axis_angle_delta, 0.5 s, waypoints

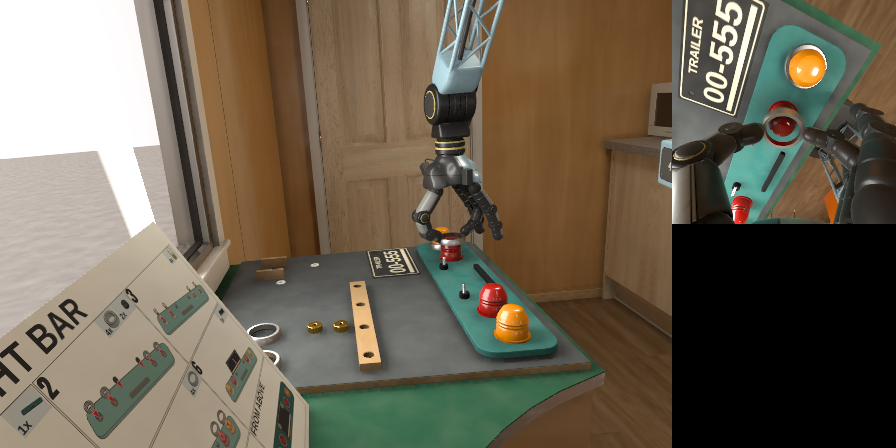R 546 -140 76, 0 0 -100, -83 -56 0, 48, tips 0 -38 160, 30 94 176, 0 34 161, -30 95 176. Base. Camera 550 847 381, 24 -94 -26, -97 -22 -9

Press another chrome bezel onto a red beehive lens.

position: 0.1 -0.1 -3.1; rotation: 0.15 -0.96 -0.22 0.1; gripper: 3.3; thumb: 0.0 1.9 -0.9; index: 0.0 0.0 0.0; middle: 0.0 -2.7 -1.2; ring: 0.0 0.0 0.0
base: 0.0 0.0 0.0
